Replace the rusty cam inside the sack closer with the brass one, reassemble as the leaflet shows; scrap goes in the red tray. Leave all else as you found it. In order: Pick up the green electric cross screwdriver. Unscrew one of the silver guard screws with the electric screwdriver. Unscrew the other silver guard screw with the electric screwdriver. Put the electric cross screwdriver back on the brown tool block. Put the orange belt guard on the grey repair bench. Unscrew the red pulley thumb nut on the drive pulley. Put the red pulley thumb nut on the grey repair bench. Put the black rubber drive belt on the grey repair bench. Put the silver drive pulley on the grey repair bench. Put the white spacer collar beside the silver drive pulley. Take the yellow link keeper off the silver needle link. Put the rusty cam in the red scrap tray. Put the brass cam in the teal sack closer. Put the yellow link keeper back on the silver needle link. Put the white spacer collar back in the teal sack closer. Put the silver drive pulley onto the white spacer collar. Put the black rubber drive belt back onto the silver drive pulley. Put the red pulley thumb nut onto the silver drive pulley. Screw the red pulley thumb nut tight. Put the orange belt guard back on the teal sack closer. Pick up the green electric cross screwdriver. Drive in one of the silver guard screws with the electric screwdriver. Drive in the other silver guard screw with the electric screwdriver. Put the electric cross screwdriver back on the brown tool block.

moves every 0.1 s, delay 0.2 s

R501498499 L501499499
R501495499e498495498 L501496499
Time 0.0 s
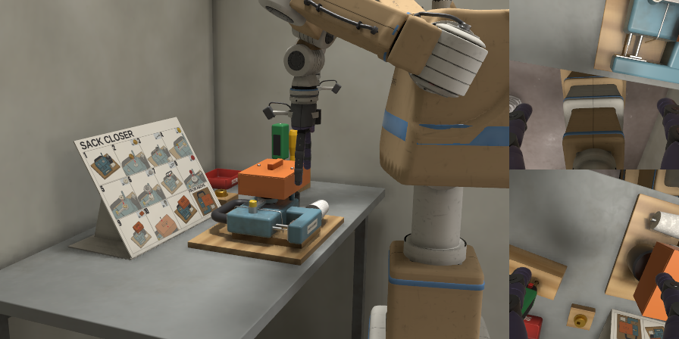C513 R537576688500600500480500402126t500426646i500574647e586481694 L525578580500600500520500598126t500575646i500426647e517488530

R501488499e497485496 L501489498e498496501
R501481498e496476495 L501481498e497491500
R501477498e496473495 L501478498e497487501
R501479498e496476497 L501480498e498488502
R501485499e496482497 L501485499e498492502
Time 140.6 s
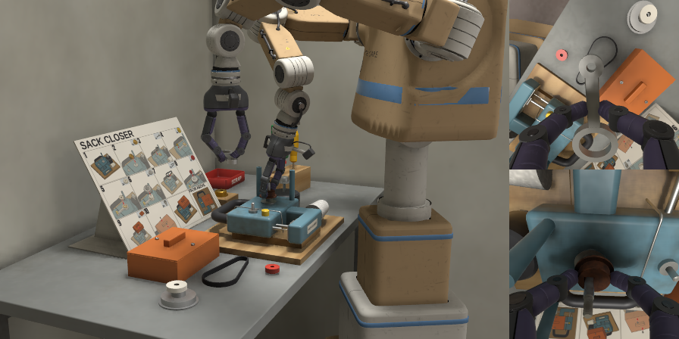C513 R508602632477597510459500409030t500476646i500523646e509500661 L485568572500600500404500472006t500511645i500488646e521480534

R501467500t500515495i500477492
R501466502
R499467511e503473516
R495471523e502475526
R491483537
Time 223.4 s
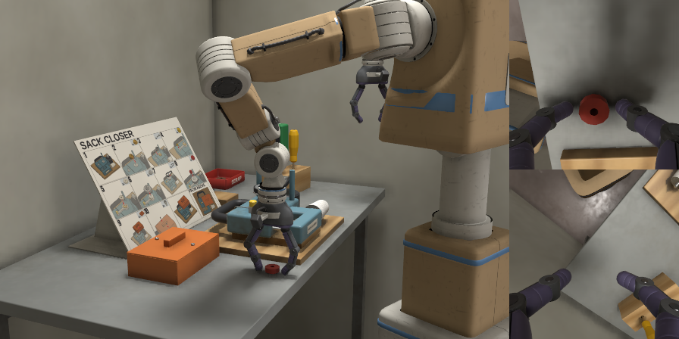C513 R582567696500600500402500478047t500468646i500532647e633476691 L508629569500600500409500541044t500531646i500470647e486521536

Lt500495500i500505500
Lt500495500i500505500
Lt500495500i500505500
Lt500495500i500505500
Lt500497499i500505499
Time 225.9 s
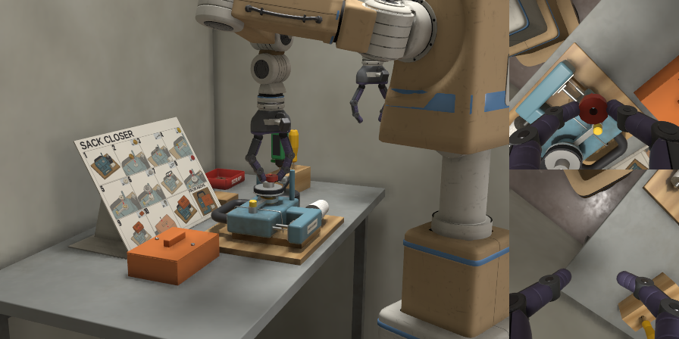C513 R582567696500600500402500478047t500468646i500532647e633476691 L508583591500600500409500459024t500520646i500479646e486491548

L501500541501482500500e514495537
L501499540501483501500e516494536
L500498540501483501500e517500535
L500499540501482500500e518505534
L500500539501483500500
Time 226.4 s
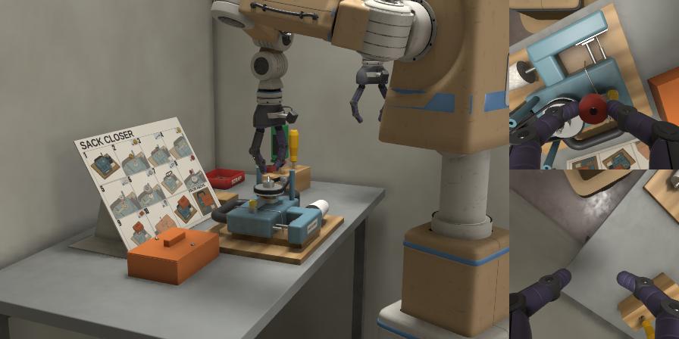C513 R582567696500600500402500478047t500468646i500532647e633476691 L508583615500600499430499429024t500520646i500479646e493490568

L501501536501484501500
L501507523501489501500
L501512511
L500511502501499500500
L500506499
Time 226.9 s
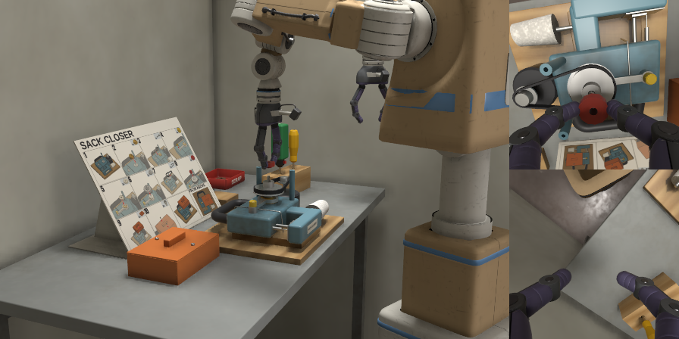C513 R582567696500600500402500478047t500468646i500532647e633476691 L508586633500600499451499413024t500520646i500479646e502493583

hold
hold
hold
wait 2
L501501498
L501503498
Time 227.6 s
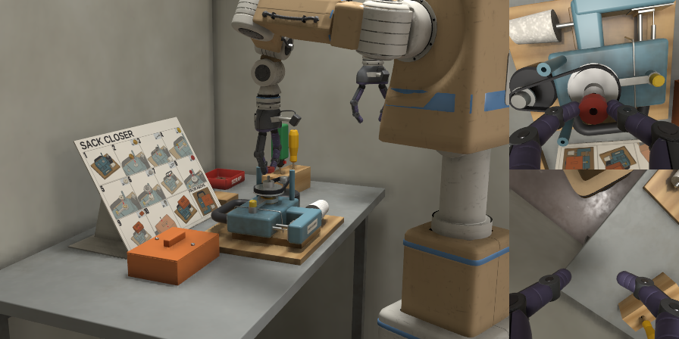C513 R582567696500600500402500478047t500468646i500532647e633476691 L508588633500600500451500413024t500520646i500479646e502496584

L501504498
L501504499
L501503499
L501503499
L501504498
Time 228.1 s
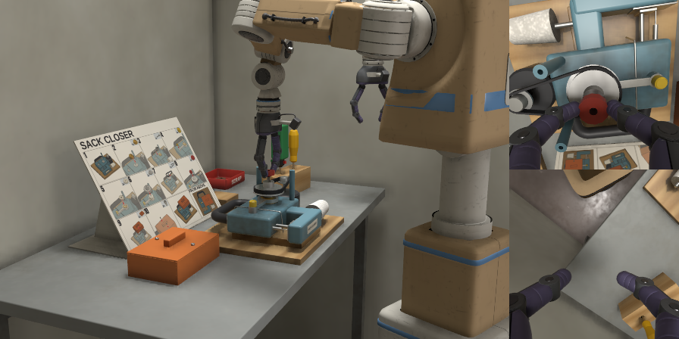C513 R582567696500600500402500478047t500468646i500532647e633476691 L508591633500600500451500413024t500520646i500479646e502497584

L500504498
hold
hold
L501500499500518501500t500486495i500522492
L501500499500537501500t500485495i500523491
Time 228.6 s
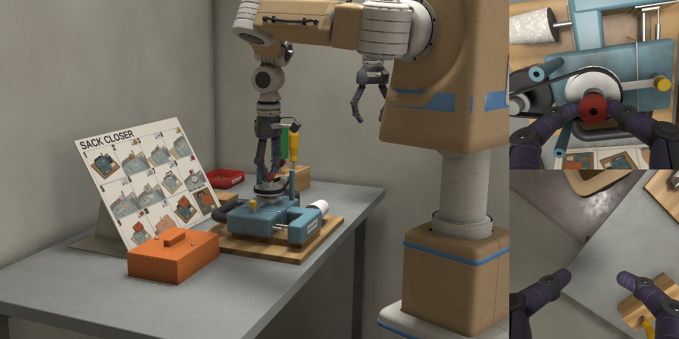C513 R582567696500600500402500478047t500468646i500532647e633476691 L508592633500600500451500413024t500520646i500479646e502499585

L501500499500548500500
L501500499500553500500t500485494e506489505
L501500499500555500500
L501500499500556500500
L501500499500555500500e502501502
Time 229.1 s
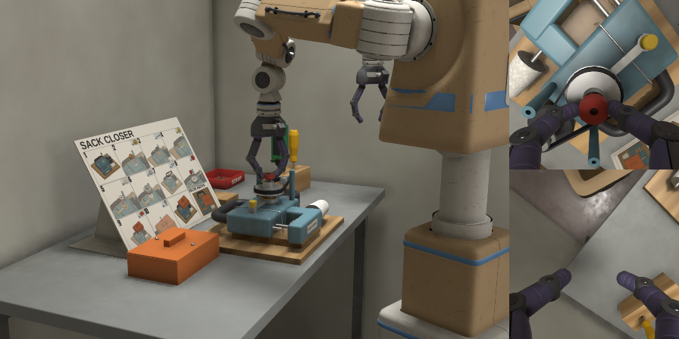C513 R582567696500600500402500478047t500468646i500532647e633476691 L508592633500600500405500470024t500520646i500480646e504495586

L501500499500555500500e500505501
L501500498500556500500e500505501
L502500498500556500500
L502500498500556500500e502500502
L502500498500555500500e501504502
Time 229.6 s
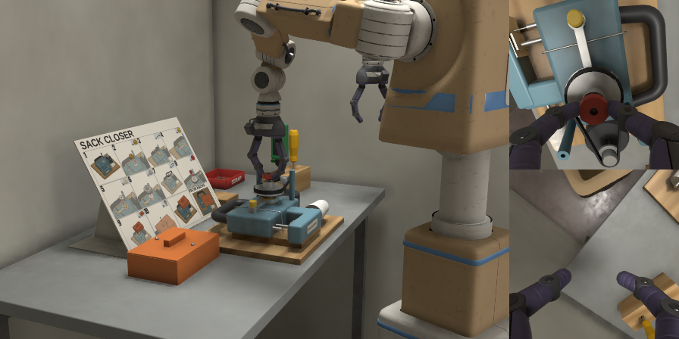C513 R582567696500600500402500478047t500468646i500532647e633476691 L508593633500600500425500566024t500520646i500480646e504493586

L502500498500556500500e501504502
L502500498500556500500e501503502
L502500498500556500500e501504502
L502500498500556500500e501505502
L502500498500556500500
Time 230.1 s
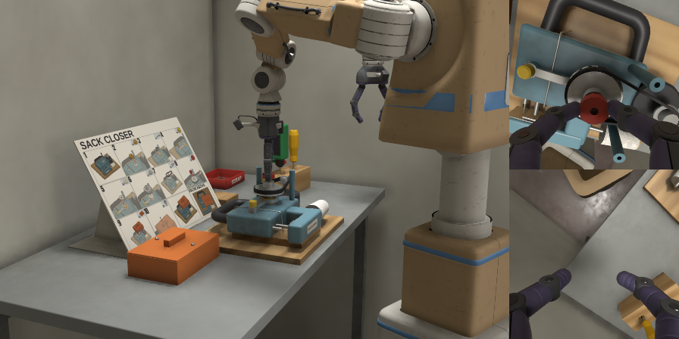C513 R582567696500600500402500478047t500468646i500532647e633476691 L508593633500600500517500599024t500520646i500480646e505493586

L502500497500555500500e502500502
L501500497500556500500e500505501
L501500497499555500500
L501500497499551500500
L501500497500545500500
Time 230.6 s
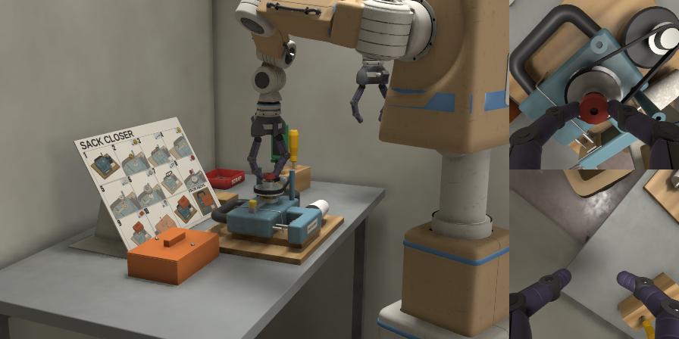C513 R582567696500600500402500478047t500468646i500532647e633476691 L508593634500600500593500537024t500520646i500480646e504493586

L501500497500527500500
hold
hold
hold
L500499498
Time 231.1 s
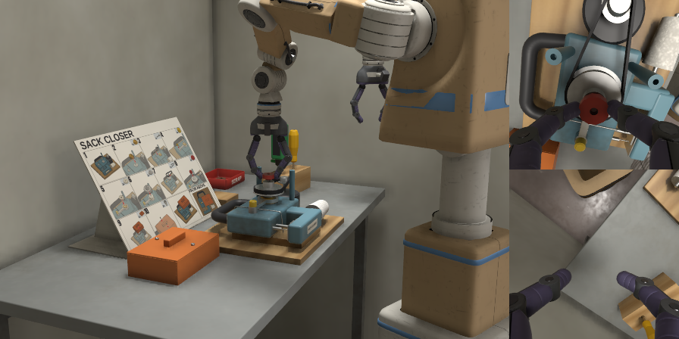C513 R582567696500600500402500478047t500468646i500532647e633476691 L508593634500600500599501486024t500520646i500480646e506490587

hold
hold
hold
L500499498
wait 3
Lt500489496i500516494
L501500497t500497499i500505499
Lt500501500i500499500
Lt500503500i500497500
Lt500504500i500496500
L501499498500497499500
L501499499500482499500
L500499499500465500500t500501500
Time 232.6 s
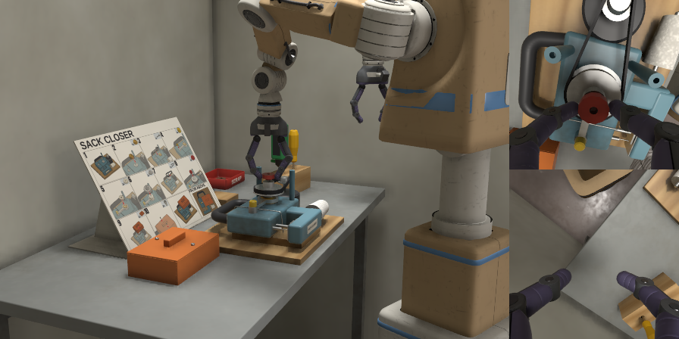C513 R582567696500600500402500478047t500468646i500532647e633476691 L508593633499600500599500486031t500524646i500477646e506490587

L500499499500453501500t500501500i500499500
L501499498500448500500
L501498499500447500500
L501498499500445500500
L501499498500446500500
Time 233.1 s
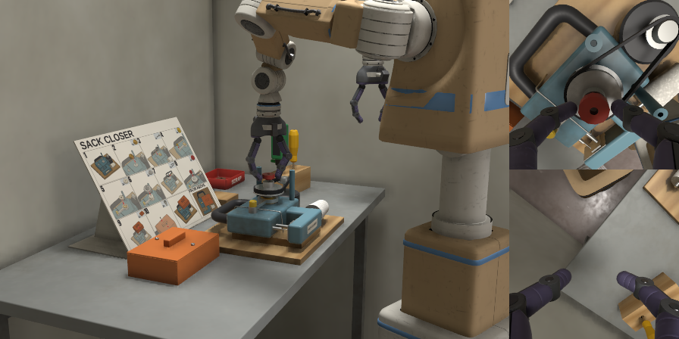C513 R582567696500600500402500478047t500468646i500532647e633476691 L508593633500600500587500549035t500526646i500474647e504494586

L500499498500446500500
L500499498500445500500
L501499499500446500500e502505501
L501499499500445500500
L501499499500446500500e502501502
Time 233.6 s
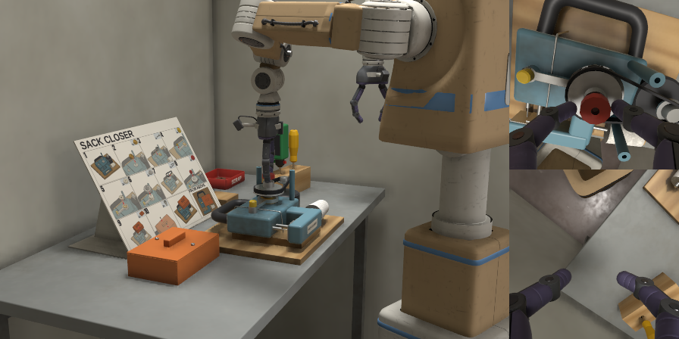C513 R582567696500600500402500478047t500468646i500532647e633476691 L508593633500600500504500600035t500526646i500474647e502501584

L501499498499446500500
L501498499499446500500e502500505
L501498499500445500500e503497503
L501498498500445500500
L501499498500445500500e501501502
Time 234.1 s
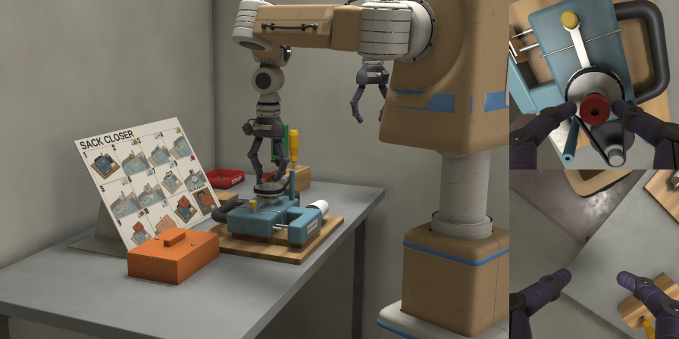C513 R582567696500600500402500478047t500468646i500532647e633476691 L508593633500600500417500556035t500526646i500474647e502501584

L501499498500446500500
L501498499500446500500e501499503
L500499498500445500500e502499502
L501499499500446500500e501502503
L501499499500446500500e502501503
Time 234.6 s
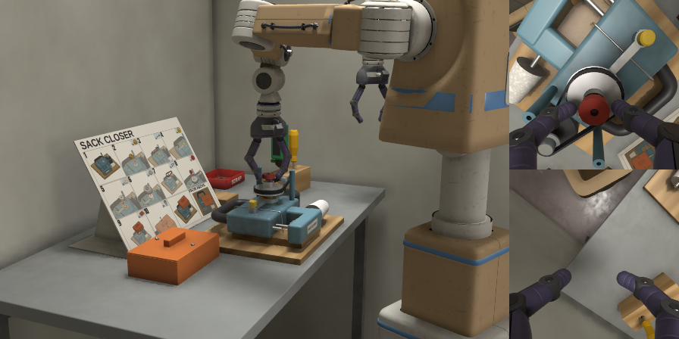C513 R582567696500600500402500478047t500468646i500532647e633476691 L508593633500600500406500467036t500526646i500474647e502501584

L500498499500446500500e502499503
L501499498500446500500e501502502
L501498498500446500500e501501502
L501499498500447500500e501503502
L501499499500451500500
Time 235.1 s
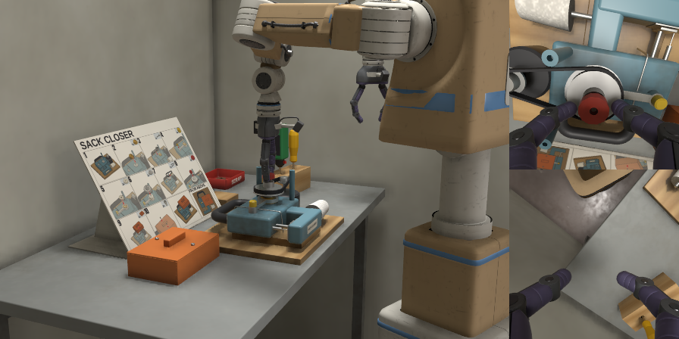C513 R582567696500600500402500478047t500468646i500532647e633476691 L508593633500600500479500402036t500526646i500474647e502501585

L501499499500458500500
L500498498500474500500
hold
L501499498
hold
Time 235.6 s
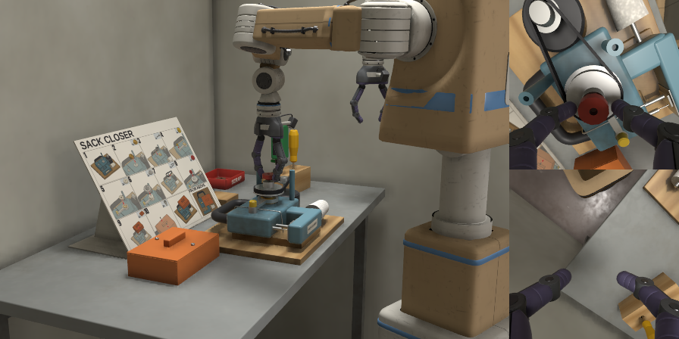C513 R582567696500600500402500478047t500468646i500532647e633476691 L508593633500600499564500423035t500526646i500474647e502504584

hold
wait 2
L501499500
hold
hold
L501498498
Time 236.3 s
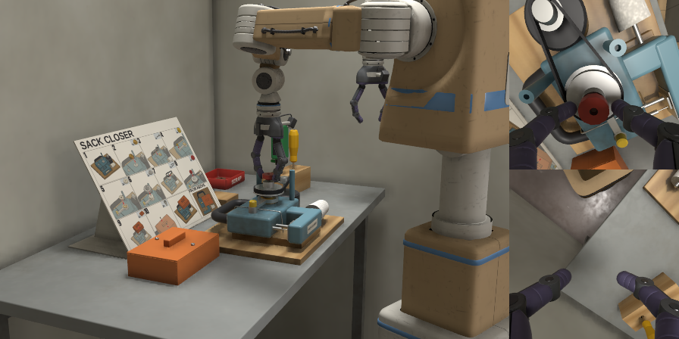C513 R582567696500600500402500478047t500468646i500532647e633476691 L508593633500600500564500424035t500526646i500474647e502504584

hold
Lt500496500i500505500
hold
Lt500496500i500505500
Lt500496500i500505500
L501499498501509500500t500498500i500500499
L501499498501526500500t500495498i500509497e501493502
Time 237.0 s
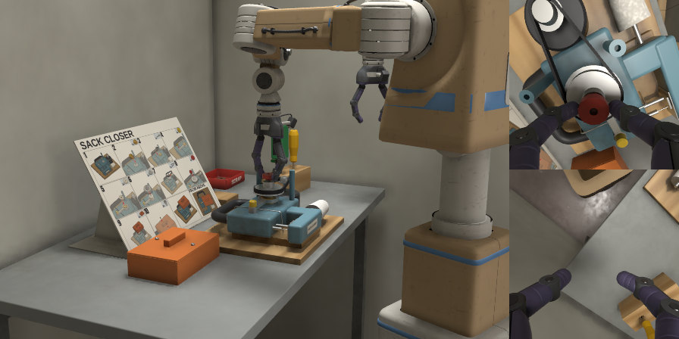C513 R582567696500600500402500478047t500468646i500532647e633476691 L508593633500600500564500423028t500522646i500478647e502504584

L501499499500541500500t500490496i500517493
L501499499500550500500t500486495i500524491
L501498499500553500500
L501498499500554500500t500486495
L501498498500554500500i500521492e506488505
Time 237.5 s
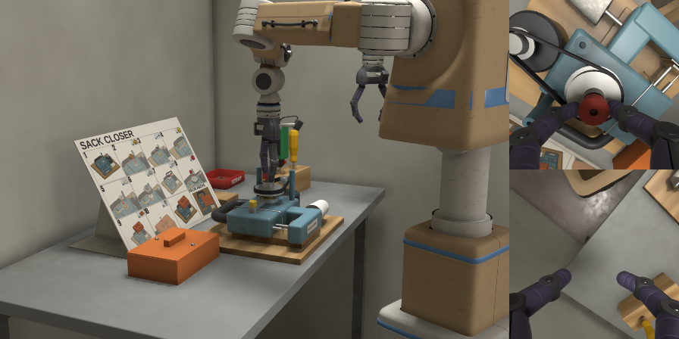C513 R582567696500600500402500478047t500468646i500532647e633475692 L508593633500600500515500401025t500520645i500480646e502500585

L501498498500553500500
L502498498500554500500
L501498499500555500500
L501498499500554500500e503497503
L502498498500554500500
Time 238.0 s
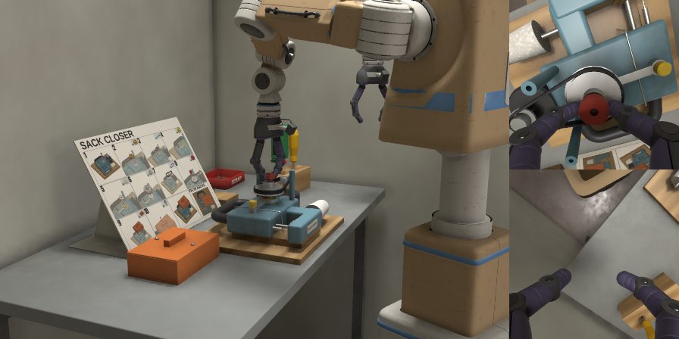C513 R582567696500600500402500478047t500468646i500532647e633476691 L508593633500600500425500434024t500521645i500480646e504495586

L501499498500553500500e501500501
L501498499500554500500e501502501
L501498498500554500500e500504501
L501498499500554500500e500504501
L501499499501554500500
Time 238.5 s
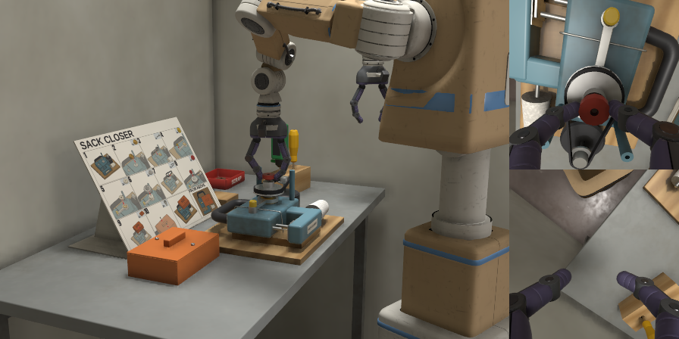C513 R582567696500600500402500478047t500468646i500532647e633476691 L508593633500600500404500528024t500521646i500480646e505493587

L501498498500554500500e502500502
L501498499500555500500e501503502
L501499499500554500500
L501499498501554500500e502501502
L501498498500554500500e500505501
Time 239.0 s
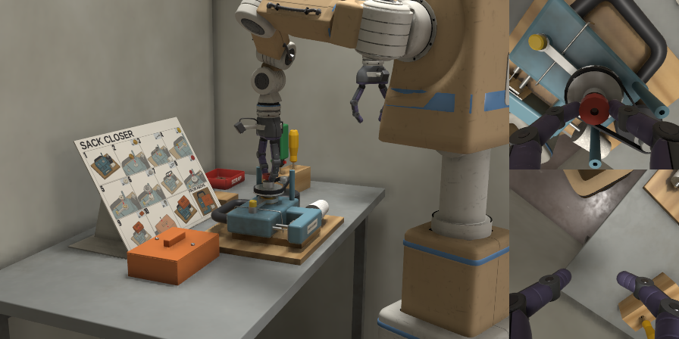C513 R582567696500600500402500478047t500468646i500532647e633476691 L508593633500600500463500593024t500521646i500480646e505494587

L501498499500554500500
L501499499500554500500e502499502
L502498498501554500500e501502501
L501498498500553500500
L501499499500551500500e504498504
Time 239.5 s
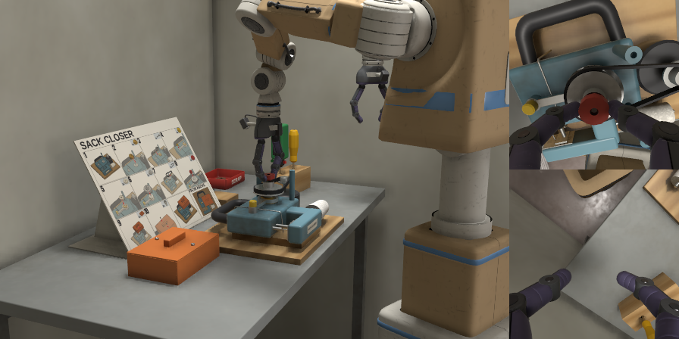C513 R582567696500600500402500478047t500468646i500532647e633476691 L508593633500600500567500574024t500521646i500480646e505493587

L502499499500547500500
L501498498500534500500
L501498498500516500500
hold
hold
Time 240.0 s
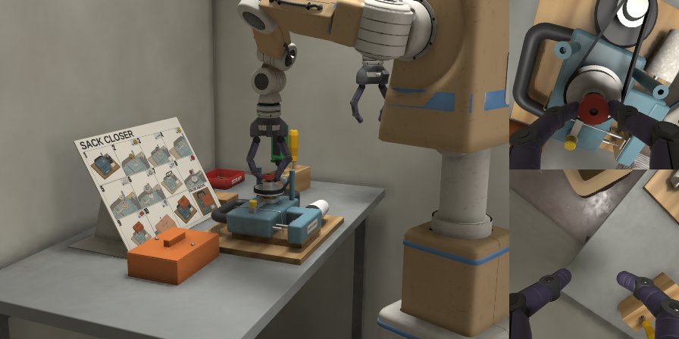C513 R582567696500600500402500478047t500468646i500532647e633476691 L508593633500600500600500502024t500520645i500480646e506491588

Lt500489496i500516494
Lt500496499i500506499
Lt500501500i500499500
Lt500503500i500497500
L501499499t500504500i500497500
L501499499500497500500
L501499499500482500500
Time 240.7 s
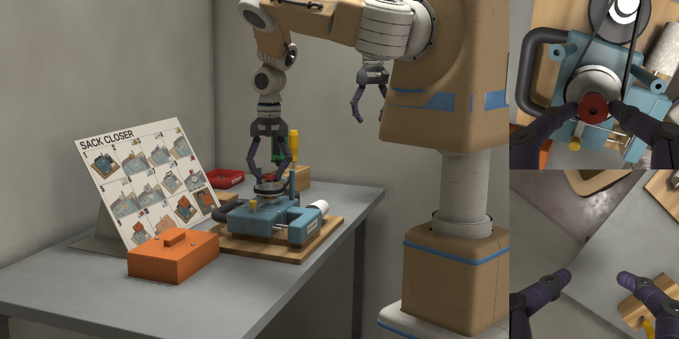C513 R582567696500600500402500478047t500468646i500532647e633476691 L508593633500600500600500494030t500523646i500477647e506490588

L500499499501466500500
L500499498500454500500i500499500
L500499498500449500500
L501498499500447500500
L501499498500446500500t500501500
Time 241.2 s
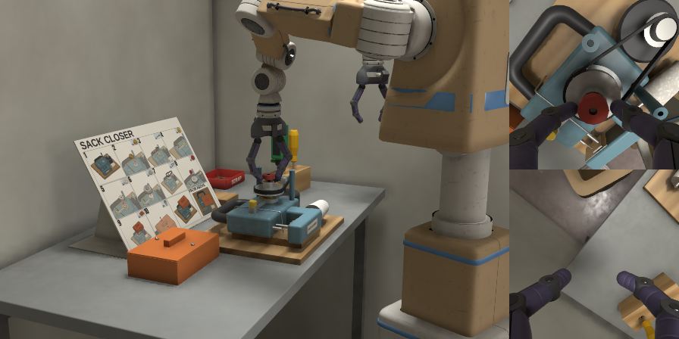C513 R582567696500600500402500478047t500468646i500532647e633476691 L508593633500600500593500538033t500525646i500475647e505493587

L501499498500445500500
L500499499500446500500t500501500i500499500
L500499499500446500500
L501499498499447500500e500508503
L501498498499446500500e503502503
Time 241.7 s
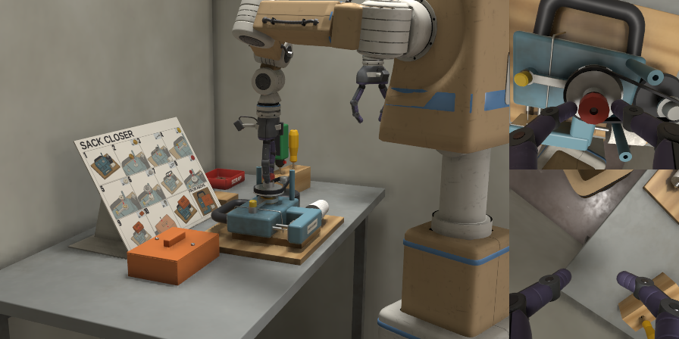C513 R582567696500600500402500478047t500468646i500532647e633476691 L508593633500600500508500600035t500526646i500474647e502500585

L502499499500446500500e502499503
L501499499500446500500
L501498499500447500500e503501501
L501499498500446500500
L501498498500446500500e501500502
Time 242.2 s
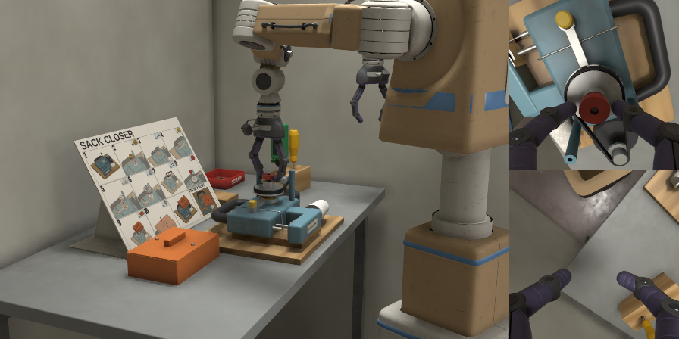C513 R582567696500600500402500478047t500468646i500532647e633476691 L508593633500600500420500560036t500526646i500474647e502502584

L500499498500447500500e503497502
L501499499500446500500
L501499499500446500500e501501503
L500498498500446500500
L501498498500446500500e502499502
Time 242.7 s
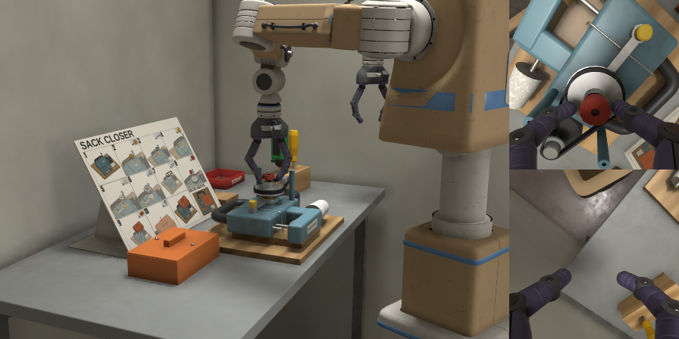C513 R582567696500600500402500478047t500468646i500532647e633476691 L508594633500600500406500465036t500526646i500474647e502502584

L501499498500447500500e502499503
L501498499500446500500e502501503
L501498499500446500500e502501503
L501499499500445500500e502502503
L500499499500447500500e502501503
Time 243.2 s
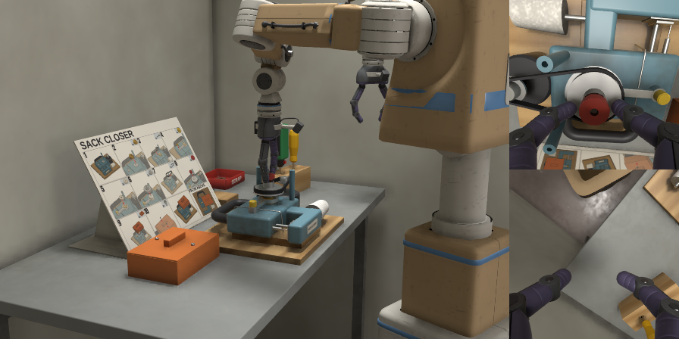C513 R582567696500600500402500478047t500468646i500532647e633476691 L508593633500600500480500402036t500526646i500474647e502501585

L500499498500451500500
L501499498501458500500
L501499498501475500500
L500498498500491500500
hold
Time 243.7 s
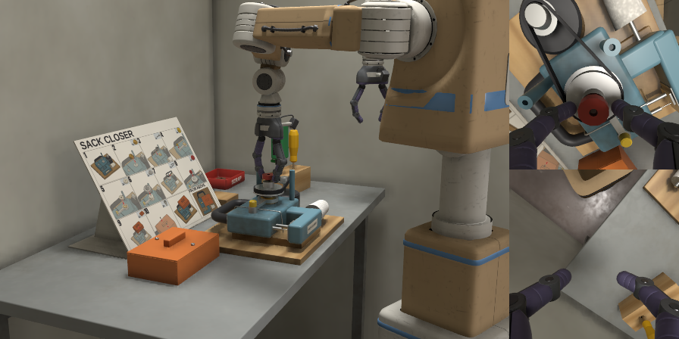C513 R582567696500600500402500478047t500468646i500532647e633476691 L508593633500600500562500422036t500526646i500474647e502503584

hold
L501499499t500496500i500505500
hold
Lt500496500i500505500
L501499499500503500500t500496500i500505500
L501498499500518500500t500498500i500501500e503494504
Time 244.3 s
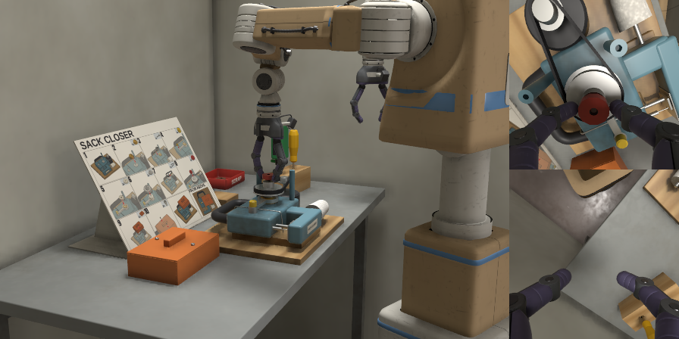C513 R582567696500600500402500478047t500468646i500532647e633476691 L508593633500600500565500424032t500524646i500476647e502504584

L501498499500535500500t500495498i500509497
L501499498500547500500t500489496i500517493
L501499498500553500500t500485494i500524490
L501498499500554500500e503489504
L501498499500554500500
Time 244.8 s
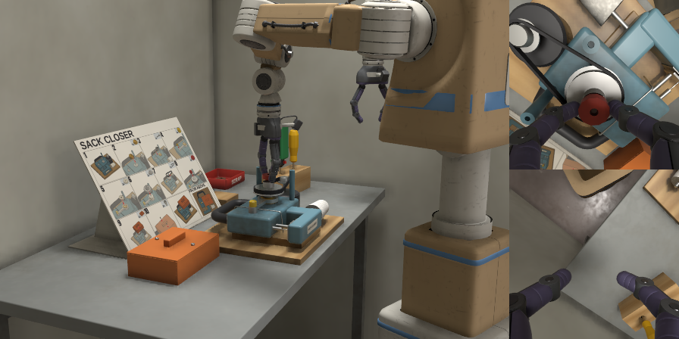C513 R582567696500600500402500478047t500468646i500532647e633476691 L508594633500600500525500403026t500521646i500479646e502501585

L501498498500554500500
L501498498500554500500e505490504
L501498499500554500500
L501498499500553500500e503498503
L501498498500555500500
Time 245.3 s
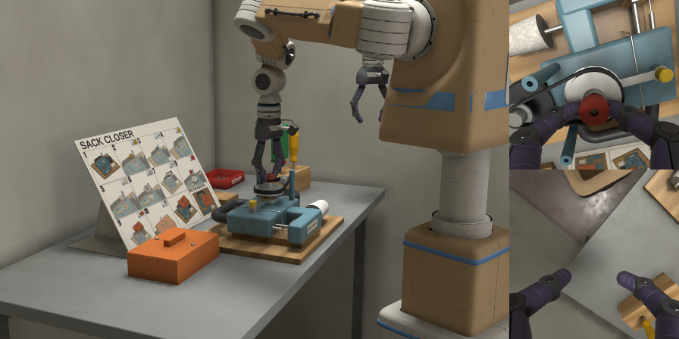C513 R582567696500600500402500478047t500468646i500532647e633476691 L508594633500600500431500428024t500521645i500480646e504495586

L501498498500553500500e501501501
L501498499500554500500
L501498499500555500500e500504501
L501498499500554500500
L501498499500553500500e502500502
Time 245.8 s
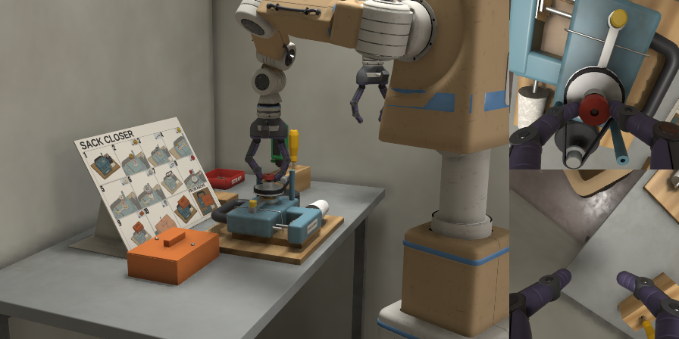C513 R582567696500600500402500478047t500468646i500532647e633476691 L508594633500600500402500519024t500521645i500480646e505493587

L502498499500554500500e501501501
L501498499500554500500e500504501
L501498499500555500500
L502498499500555500500e502500502
L502498499500555500500e499505500
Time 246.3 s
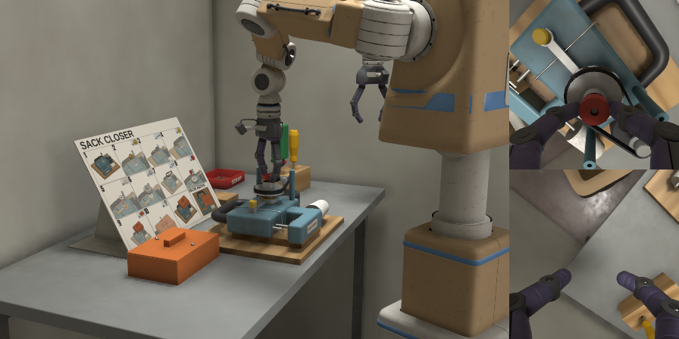C513 R582567696500600500402500478047t500468646i500532647e633476691 L508594633500600500463500593024t500521645i500480646e505494587

L501498498500555500500
L501498498500555500500e502500502
L502498499500553500500e500504501
L502498499500553500500
L502499498500554500500e502499502
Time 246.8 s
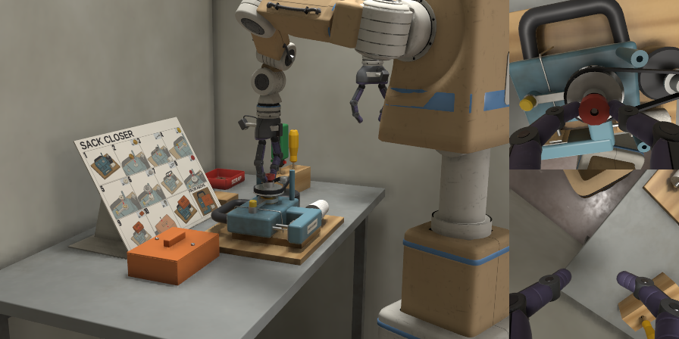C513 R582567696500600500402500478047t500468646i500532647e633476691 L508594633500600500561500579024t500521645i500480646e505493587

L502498498500551500500
L501498498500542499500
L501498498500525500500
hold
L501498498500501500500
